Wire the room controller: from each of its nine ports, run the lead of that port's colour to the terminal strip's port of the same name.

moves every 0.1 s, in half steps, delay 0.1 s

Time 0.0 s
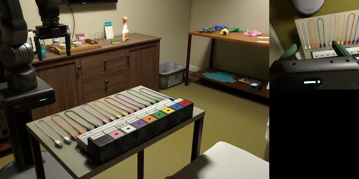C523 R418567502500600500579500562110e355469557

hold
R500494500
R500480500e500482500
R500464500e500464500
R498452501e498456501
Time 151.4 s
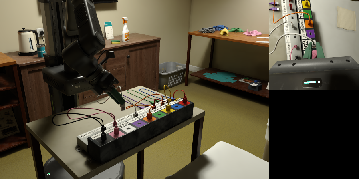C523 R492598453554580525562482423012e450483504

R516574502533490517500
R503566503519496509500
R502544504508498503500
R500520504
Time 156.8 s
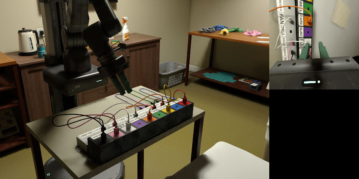C523 R494589466545587479570451448028e451462535

R524500598443484509500
R523498597442484507500
R525498596442478507500
R523496597443472509500
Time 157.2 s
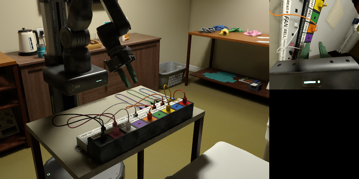C523 R499589487545574450578441482028e457459550

R526496598448466511500
R526496600452460514500
R526512598455458521500
R526532598457456527500
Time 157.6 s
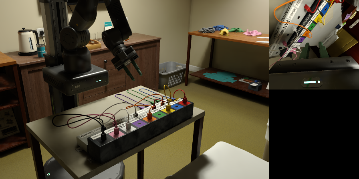C523 R505589509553558438583450525028e473464561

R524564588460458534500
R520592574462460538500
R514610548468470537500
R506614526478482531500
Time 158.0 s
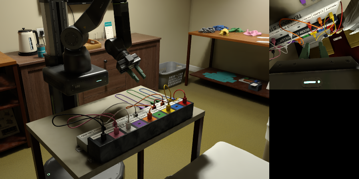C523 R509605526558554439579484560028e505487574

R499594509489490520500
R496566502496496512500
R495536498500500506500
hold
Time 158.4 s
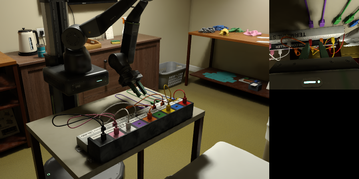C523 R510623528553557438576500565028e517505576

hold
R498498501
hold
hold
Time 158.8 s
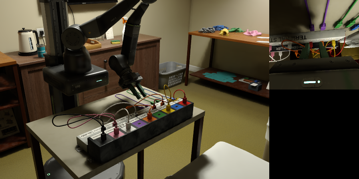C523 R510623528553557438576500565028e517505576

hold
R497500497
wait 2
R498498501
hold
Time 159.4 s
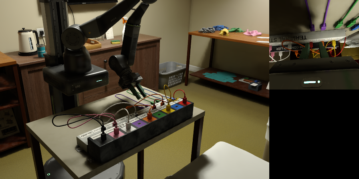C523 R509623528553557438576500565028e518505576

R497508499
R495534498500498500500
R495558498500496500500
R496562500500496500500
